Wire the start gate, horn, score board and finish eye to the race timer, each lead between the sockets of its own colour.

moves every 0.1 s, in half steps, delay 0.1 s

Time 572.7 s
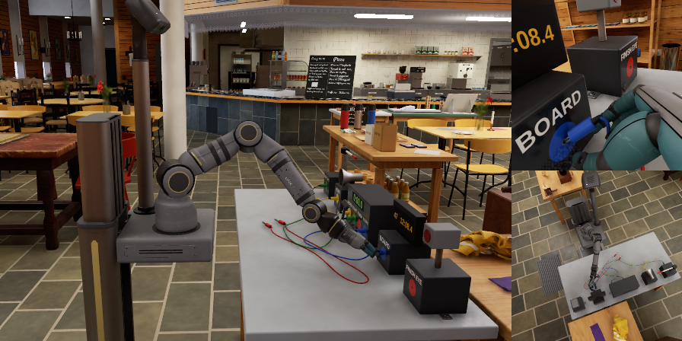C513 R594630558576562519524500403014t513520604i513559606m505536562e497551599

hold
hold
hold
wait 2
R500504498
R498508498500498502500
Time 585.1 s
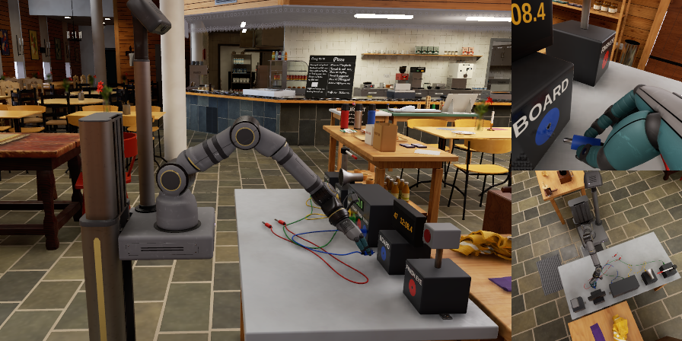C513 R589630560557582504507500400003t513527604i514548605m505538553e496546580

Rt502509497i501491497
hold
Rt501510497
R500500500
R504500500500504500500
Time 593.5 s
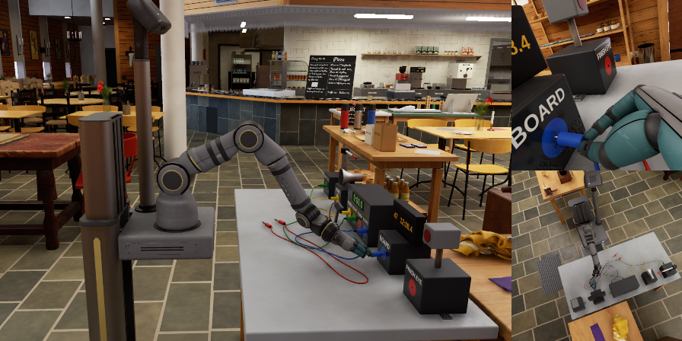C513 R590632560586550506507500400000t513532604i513547605m505538553e499549584

hold
hold
R500498500
R502494500
R506494501
R508494503
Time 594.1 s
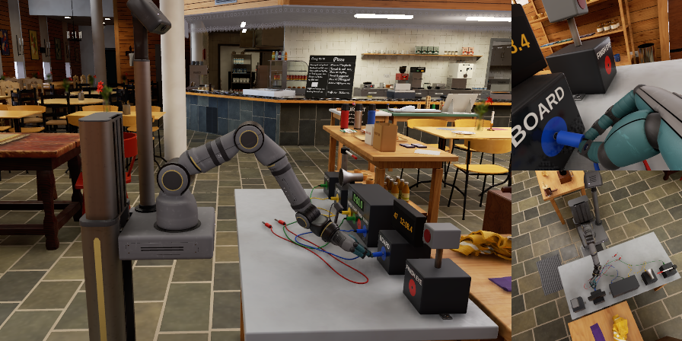C513 R590632560586550506507500400000t513532604i513547605m505538553e499549584

R508496503
hold
hold
hold
R508498501t501507498i501492497
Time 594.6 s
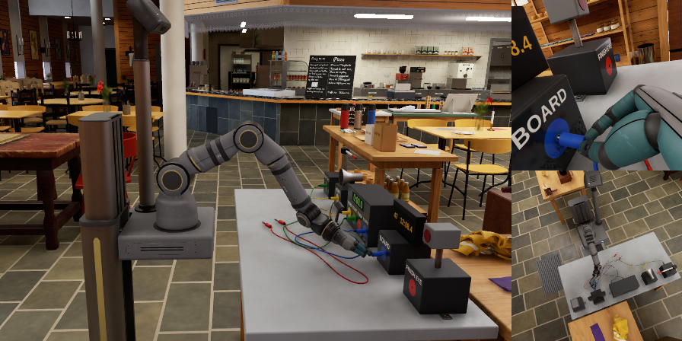C513 R590631560586550506506500400000t513533604i514547605m505538553e499549584

R510498503t501508497i502491497
R512498503
R517498504
R517498506
hold
hold
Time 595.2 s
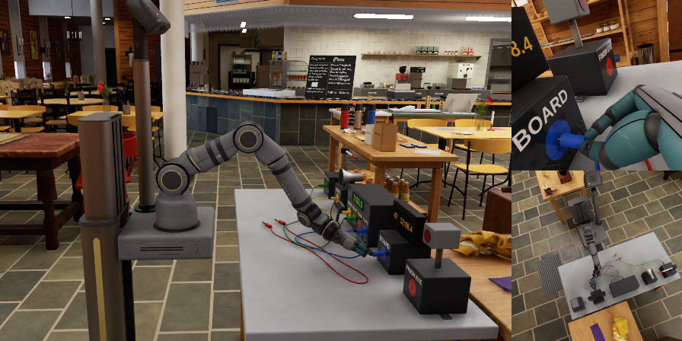C513 R591631560586550505506500400000t512534603i514547605m505538553e499549584

hold
R519500506
R523500508
R527500509
R531500509
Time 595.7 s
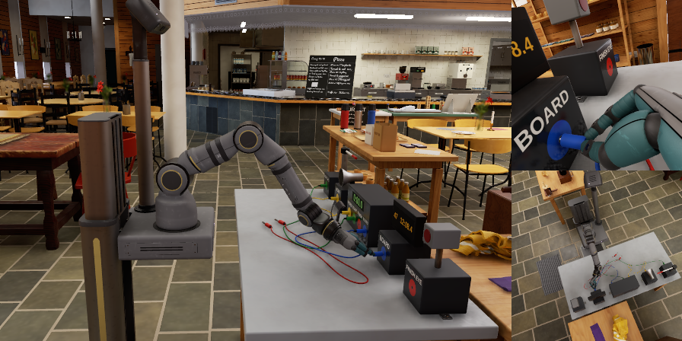C513 R591631560586550505506500400000t512534603i514547605m505538553e499550584

R525502508
hold
hold
hold
R517504506
R508504503
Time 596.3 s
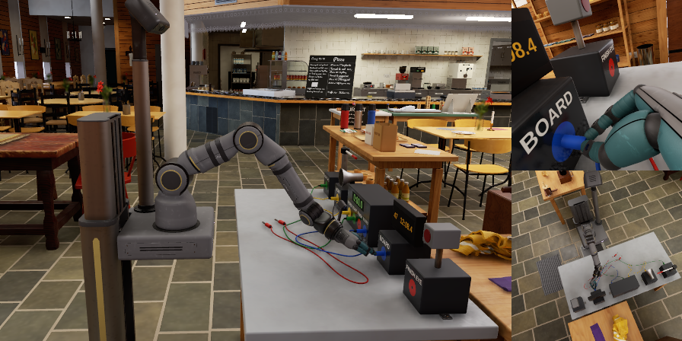C513 R592630560586550505506500400000t512534603i514547605m505538553e499550584

R500504500
R496502498
R496502498
hold
hold
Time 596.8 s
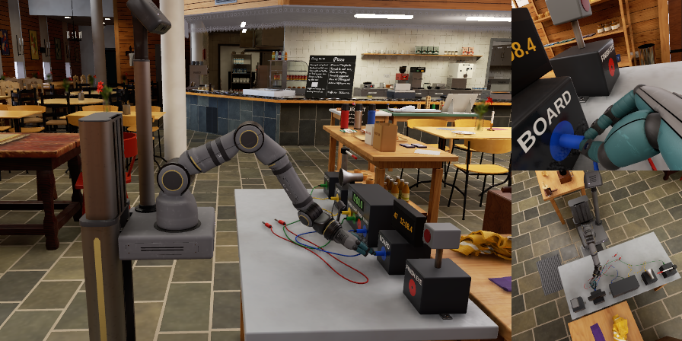C513 R591631560586550506507500400000t514534603i515546605m505538553e499549584

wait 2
Rt500506498i500493497
R500500500t499498500i499501499m500500503
Rt499490501i499509500m500497506
Rt499487501i499512501m500499508
Rt499488501i499511501
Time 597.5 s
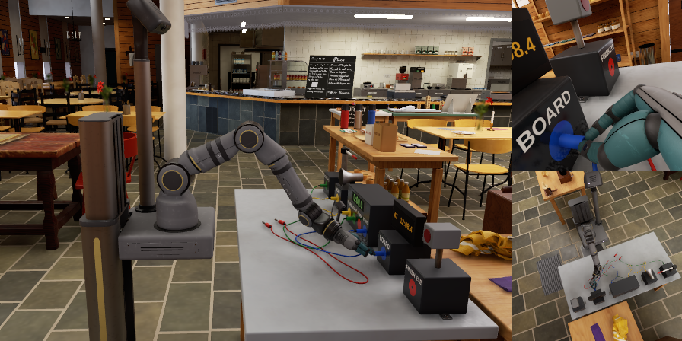C513 R591631560586550506507500400003t513528604i514551604m505536557e499549584

R500496498t500494500
R498492498t500498500i500502500m500500502
R494484499
R480472498
R462458500500496500500
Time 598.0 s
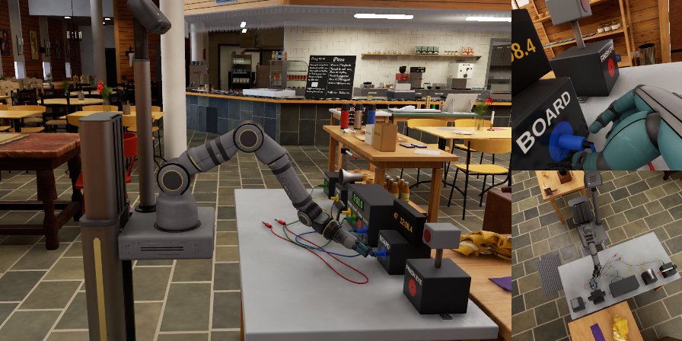C513 R591630560586550506507500400015t513520604i513559605m505536562e497547584

R443452516500484502500
R429452535499468506500
R424462566497446512500
R424474590496428517500
R424484610494416519500
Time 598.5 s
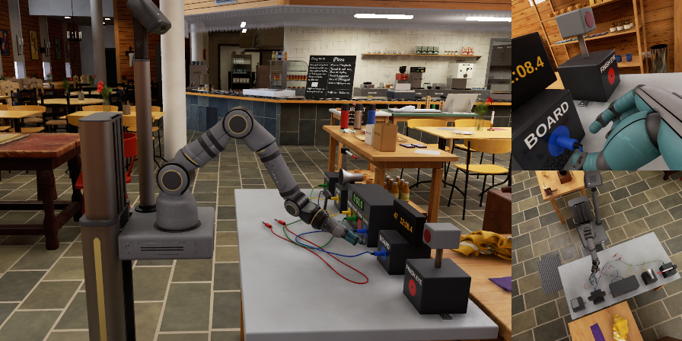C513 R579621566582553521525500403015t513520604i513559605m505536562e486534582

R425492618492410519500
R426496622490408517500
R426498624485406516500
R428500626485404514500
R428502626483404512500
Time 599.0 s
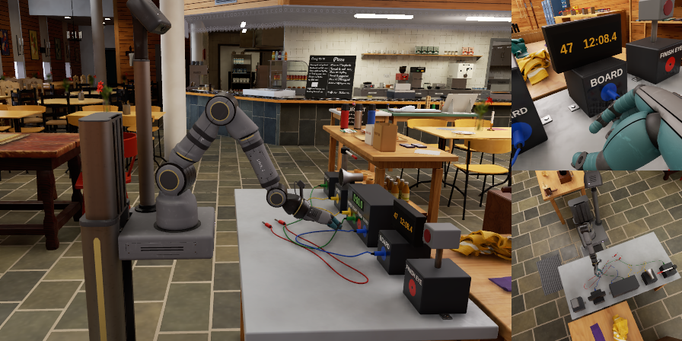C513 R564620591551564558575500434015t513520604i513559605m505536562e476526577

R428506626481404510500
R430510627480406506500
R430512629480406504500
R430516629480406502500
R430518629480406500500
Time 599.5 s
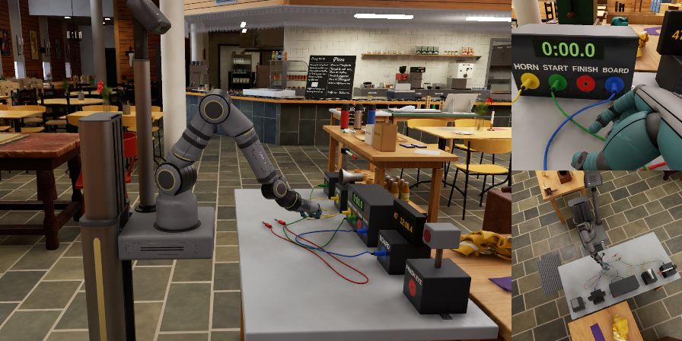C513 R548622616506574567600500491015t513520604i513559605m505536562e475526575

R434520625482410498500
R444518608485422495500
R456514583487440495500
R471510551492462497500
hold
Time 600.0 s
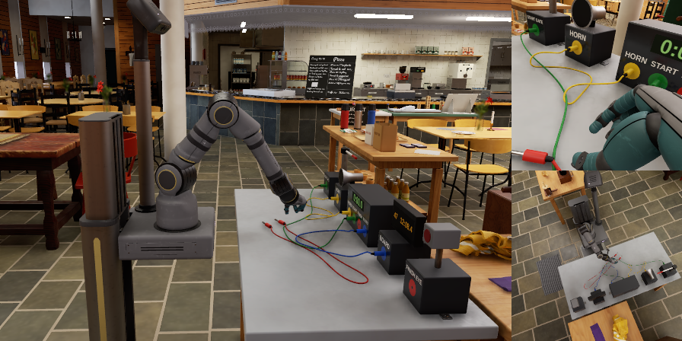C513 R536625637475581553590500543015t513520604i513559605m505536562e480529578

hold
hold
hold
hold
R497510510502496500500
R492522521502490500500
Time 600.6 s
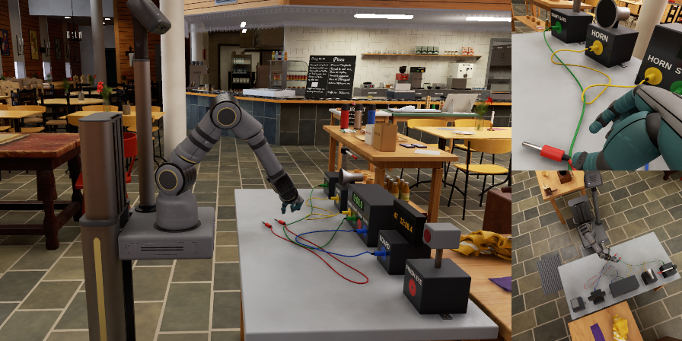C513 R535626640472582550588500548015t513520604i513559605m505536562e481530578

R486542540500484500500
R481556548500480500500
R480562546500482500500
R483558536500486500500
R490546521
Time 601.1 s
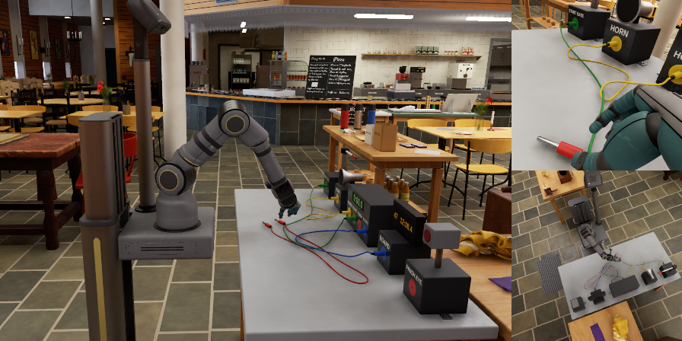C513 R531635647467582547582500557015t513520604i513559605m505536562e490537579

R493532511
hold
hold
hold
hold
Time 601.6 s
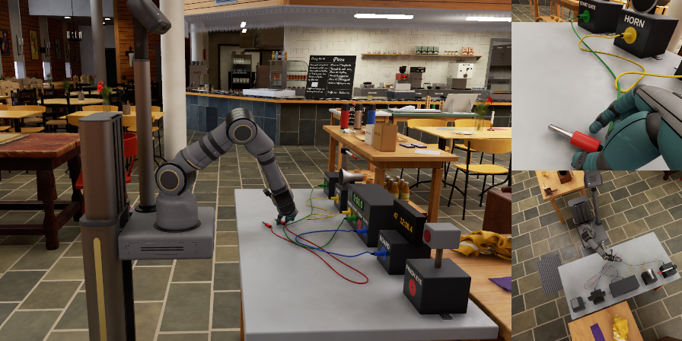C513 R530640649466582546581500559014t513520604i513559605m505536562e492540579

Rt500503500i500498500
Rt500505500i500496500
Ri500496500
Rt500505500i500495500
Rt499504500i500495500
Rt499504500i500495500
Rt499504500i500495500
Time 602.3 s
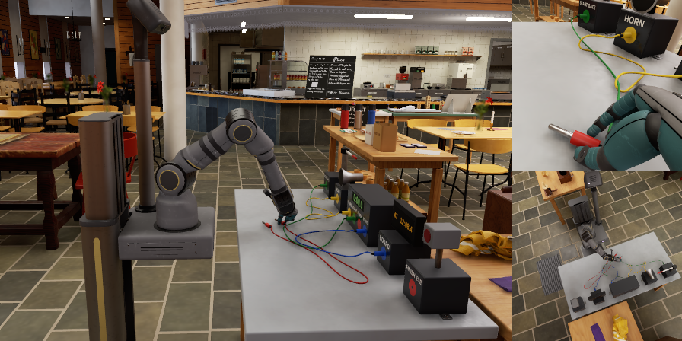C513 R530640649466582546581500559005t513526605i513552605m505536562e492540579

Rt499505500i500495500
Rt500505498i501495498
Rt500512495i502488495m500500498
Rt501517493i503483493m500500497
Rt500511497i501491497
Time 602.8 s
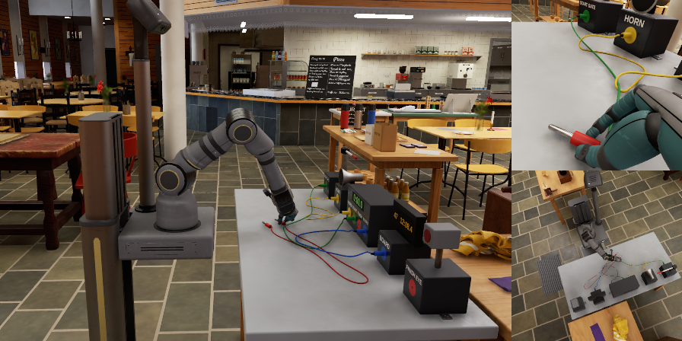C513 R530640649466582546581500559002t513528604i513549605m506537561e492540579

Rt500508498i501493498m500500497
hold
Ri501492497m500500497
hold
hold
Rm500500497
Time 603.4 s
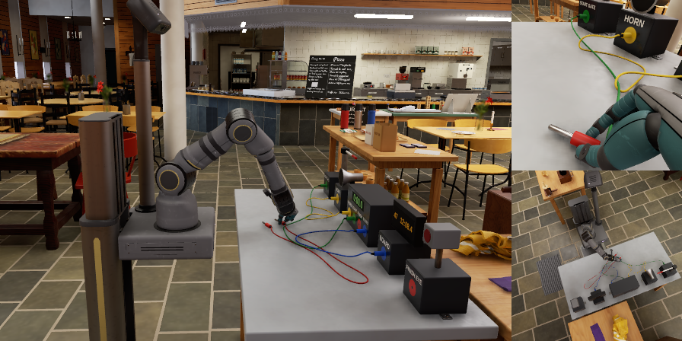C513 R530640649466582546581500559002t513528604i513549605m506537557e492540579

hold
hold
Rm500501498
R500496500
R500490500
R500478500
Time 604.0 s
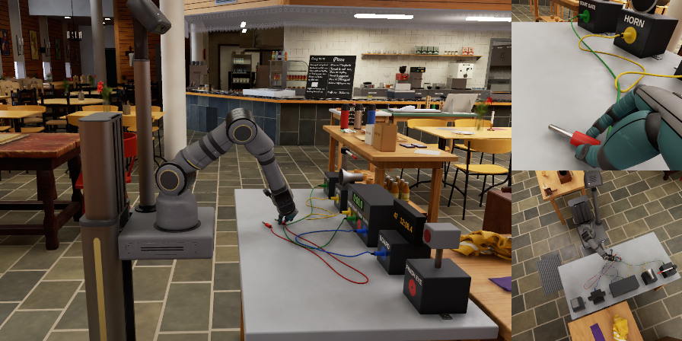C513 R530640649466582546581500559003t513528604i513549605m506538553e492540579

R502464498502502500500
R509450491506512503500
R517440484511526507500
R529438473519546510500
R541444464525566512500
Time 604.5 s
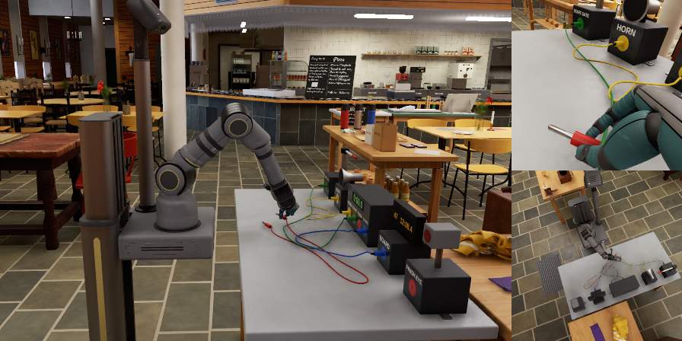C513 R532632648469580552585500552003t513528604i513549605m506538553e486534578

R548452457527580509500
R552460453525588508500
R555468450520592504500t502510497
R557474450518594502500
R558480452512596499500t502512496i502490496
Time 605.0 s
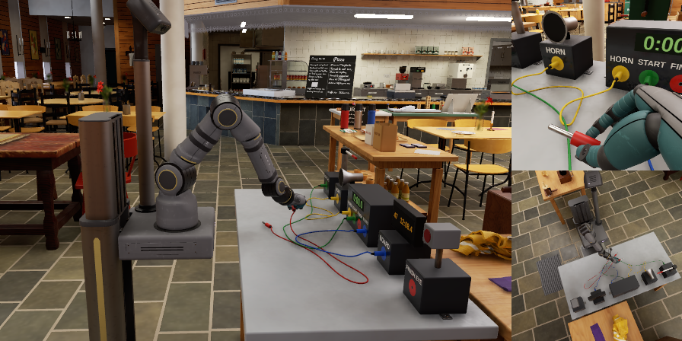C513 R542623641499568574600500501003t513528604i513549605m506538553e479528581

R558486452508598497500t501514495i502488495
R558492454500600500500t502516494i503486494
R558498454496600502500t502517494i503484494
R556504458493598507500t502519493i503482493
R557510462489596511500
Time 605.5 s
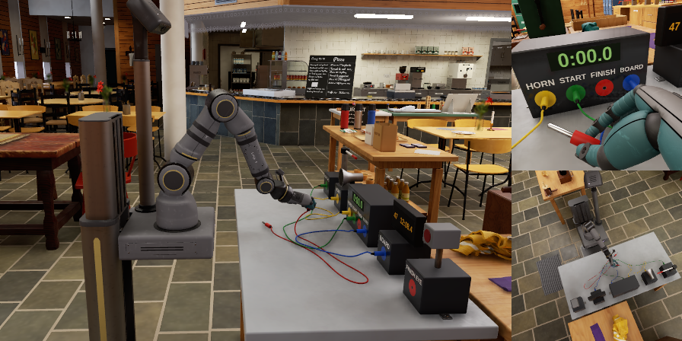C513 R556620632545565561580500440002t514529604i515549605m506538553e477527595

R555518464488596517500
R555526468488594523500i501482492
R555532470489588529500
R558538474491580531500
R561538482495560527500t503516494i500485493
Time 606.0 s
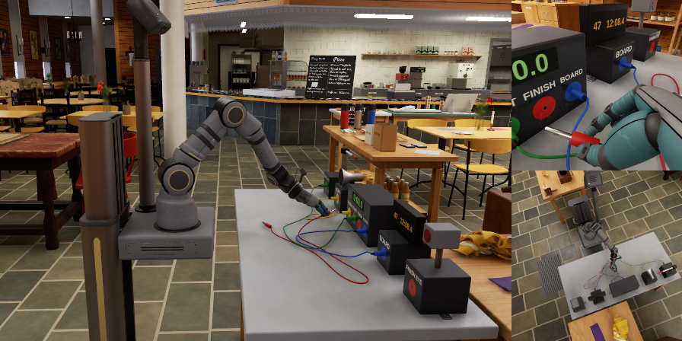C513 R568624623563575520530500405002t513529604i516549605m506538553e486537605

R561536490498540520500t504518493i501483492
R554528497t504519492
R544518498
R528510499i500482492
hold
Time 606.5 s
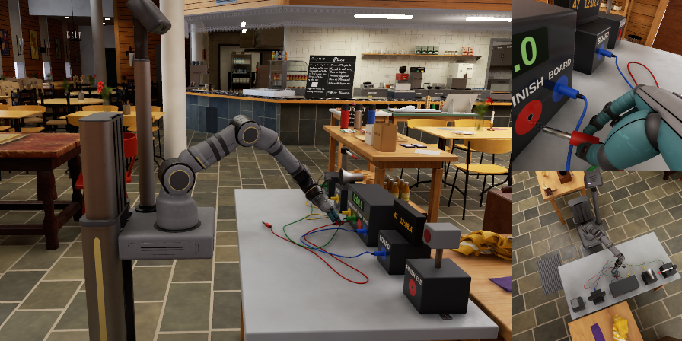C513 R578630622557582505507501400001t513530604i518549605m506538553e495550608

Rt504512496i499487495
Rt503507498i500493498
R502498498i501493498
hold
Ri501492497
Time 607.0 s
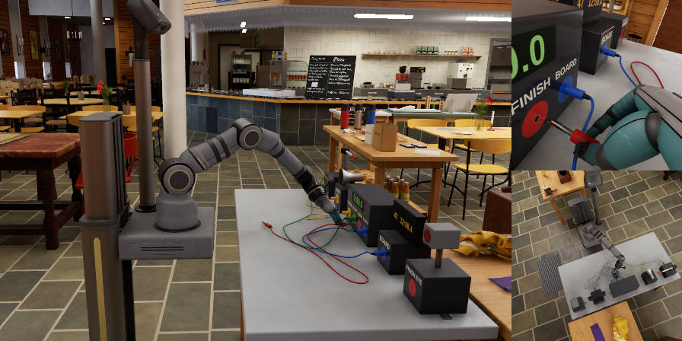C513 R580631621557582505507501400003t516528604i513550605m506538553e495550608

R504500498
R510500499500498502500
R518500498500496502500t499509497
R522500498500494504500
R524500498
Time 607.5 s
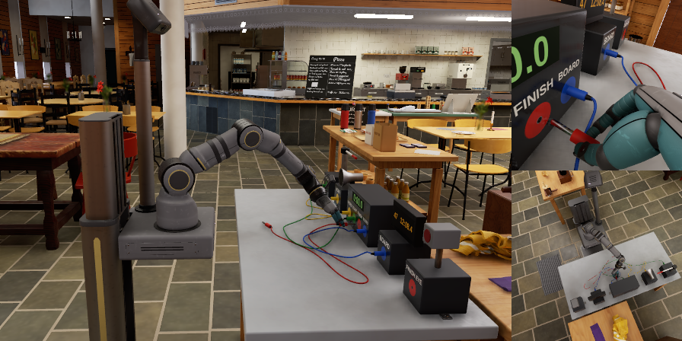C513 R581631621556582505509501400003t515528604i513550605m506538553e496552607

R524500500
R526500499
R526500499
R524498498
R518498498
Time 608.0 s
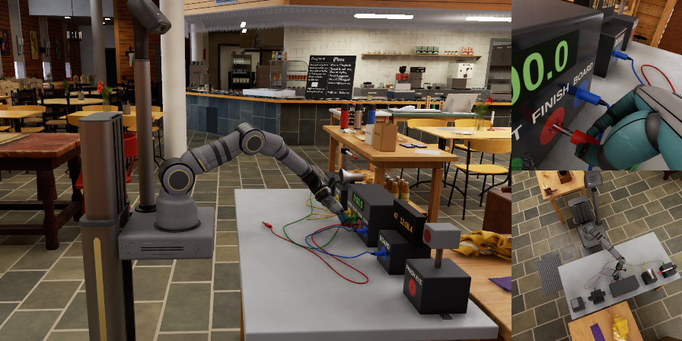C513 R586631621555583506510501401002t514529604i513550605m506538553e498555607

R512498499
Rt502510497i502489496
Rt503512496i502487495
Rt504514495i503485494
Rt504517494i503483493
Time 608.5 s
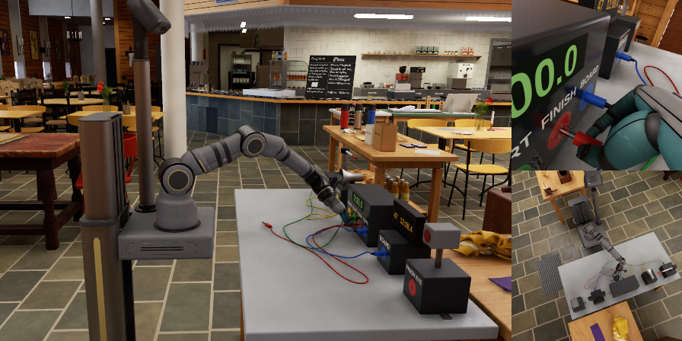C513 R588631621555583506510501401002t513529604i513550605m506538553e499556607

Rt504519493i503482493
Rt503515495i502485495
Rt501505499i501495499
R502500498t500499500i500501500
Rt500499500
Rt500498500i500502500
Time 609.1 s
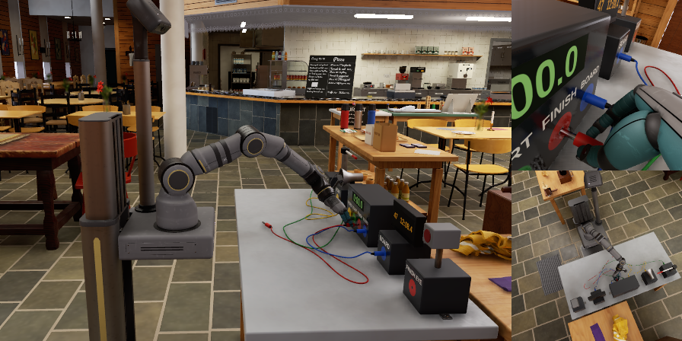C513 R588631621555583506510501401004t512527604i513551605m506538553e499556607

Rt500498500i500502500
Rt501498500
hold
R498500498499500494500i500501500m500500501
R490502499500502482500t500499500i500502500m500500502
R482506498503502468500m500499506
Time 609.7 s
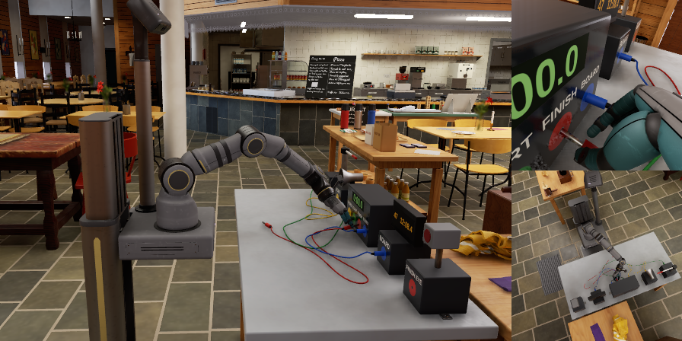C513 R588631621557582506510500401008t513525604i513553605m506538553e498556608

R474508499504502455500t500499500m500499504
R472510497505504449500t500499500i500501500m500499505
R470512499505504445500m500500505
R472512499505504447500
R480508498504502461500
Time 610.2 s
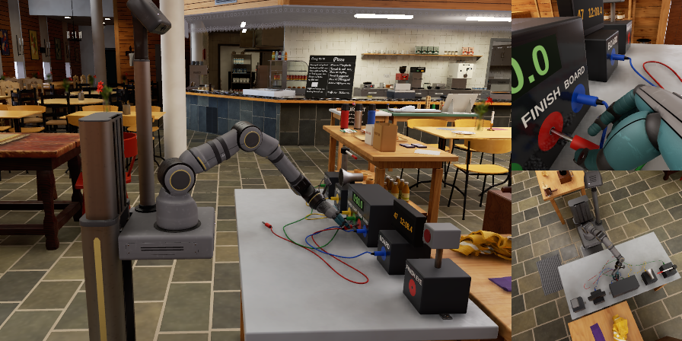C513 R584632621579561506508500400009t513524604i513555605m506536561e494553614

hold
R496500498
hold
hold
hold
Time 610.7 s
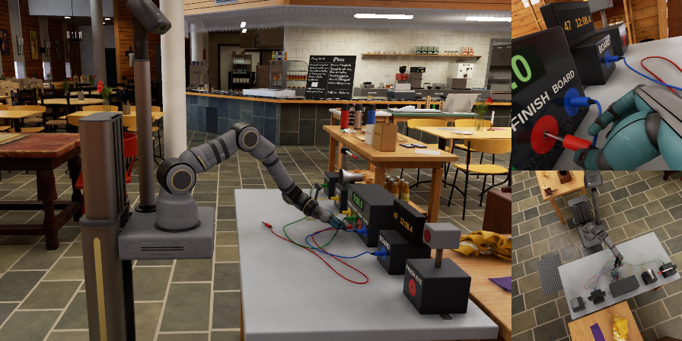C513 R582633621586550506507500400010t513524604i513556605m506537562e494554616

hold
hold
hold
R500498496
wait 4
R502502500
R504504502
R510508503
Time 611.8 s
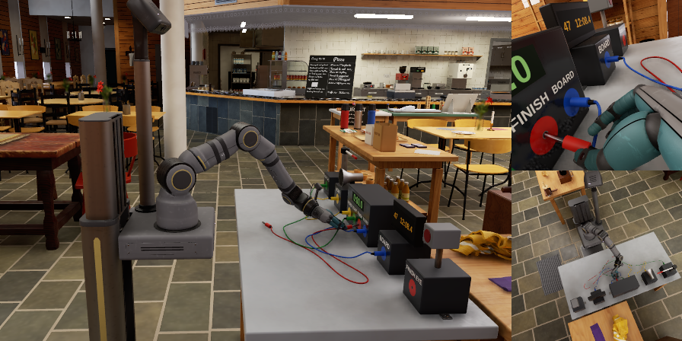C513 R582633621586550506507500400010t513524604i513556605m506537562e494554616

R514508503
R514506501
hold
hold
hold
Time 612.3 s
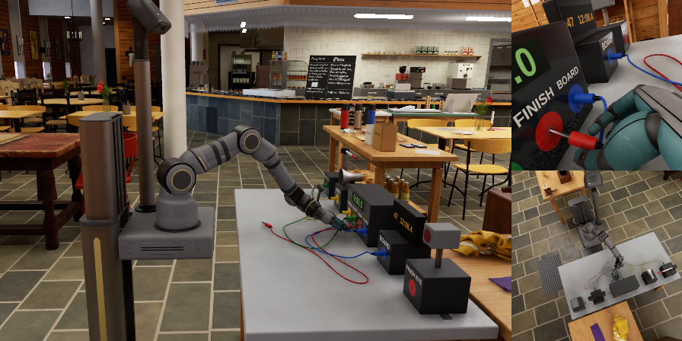C513 R584634621586550506507500400010t513524604i513556605m506537562e495556616

hold
R500500498t500504500i500495500
R500502498
Rt500504500i500495500
Rt500504500i500494500
Rt500502499i500496499
Rt501509497i502490496m500500498
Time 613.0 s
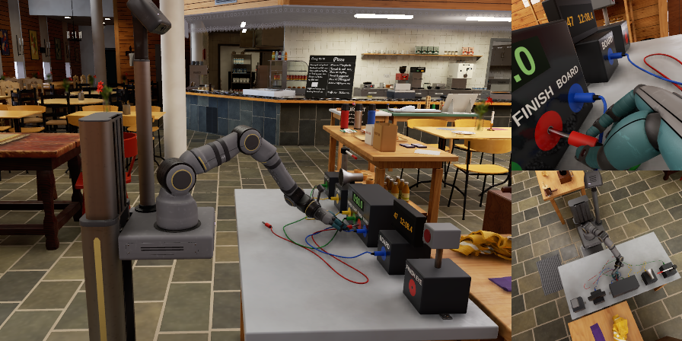C513 R584634621586550506507500400004t513527605i513551606m506537562e495556616

Rt502516494i503484493m500500497
Rt502519493i503483492
R500496498500502504500i503483493m500500497
R500492498499502508500t501515495i502486495
R502486498499500514500t501510497i502492497m500500497
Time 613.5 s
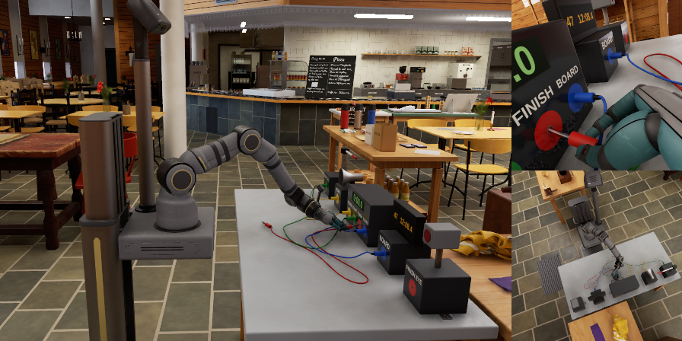C513 R584634621586551506507500400002t513528604i513549605m506537558e495556615

R504484498498500518500t500508498i501493498
R506482499498500522500t501508498m500500497
R506482499498500522500
R504486498500500518500m500500498
hold
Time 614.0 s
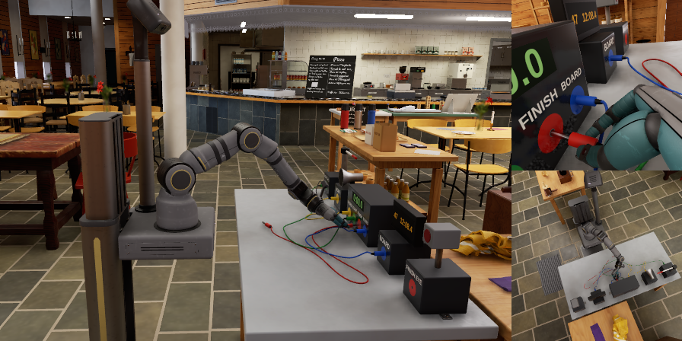C513 R585632621578562505507500400003t513528604i513550605m506537555e495553612

Rm500501498
hold
hold
hold
R506500499t501509497i501491497
R514500501t501510497
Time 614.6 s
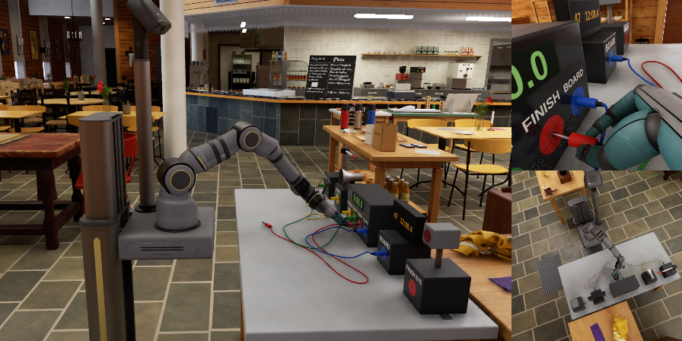C513 R585631621576564505507500400003t513528604i513550605m506538553e495553612

R518500500t501511497i502489496
R520500502
R516500500t502511497i502488496
Rt503514495i502486495
Rt505516494i503484494
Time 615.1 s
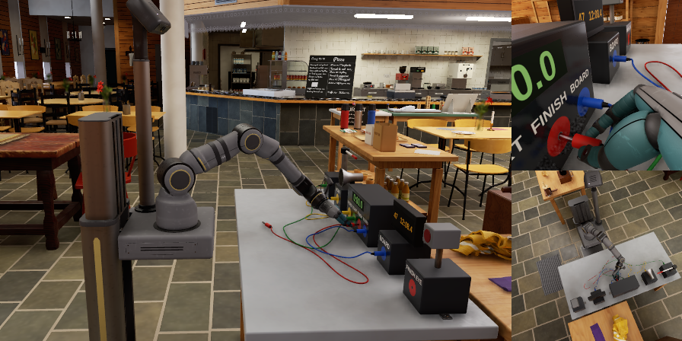C513 R587631622576564505507500400002t511528604i513549605m506538553e496555612

Rt505518493i503482492
Rt505520492i504480491
Rt504521491i501477489
Rt504522491
Ri503479490
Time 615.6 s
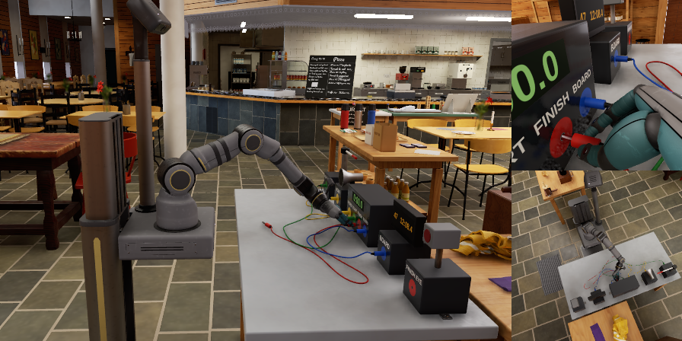C513 R588631622576564505506500400002t512529604i515549605m506538553e496555612

R502500500t506529486i505472485
Rt506531484i505471483
R504500502
R508500501i506471483
R510500503
R512500503
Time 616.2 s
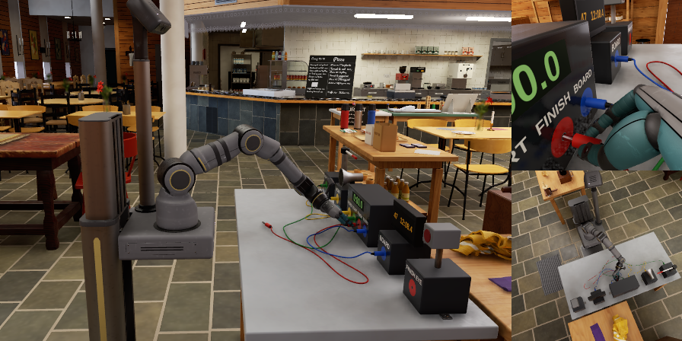C513 R588631622576564505507500400001t512529604i514549605m506538553e496556612

R512502503
hold
hold
hold
Rt508530484
hold
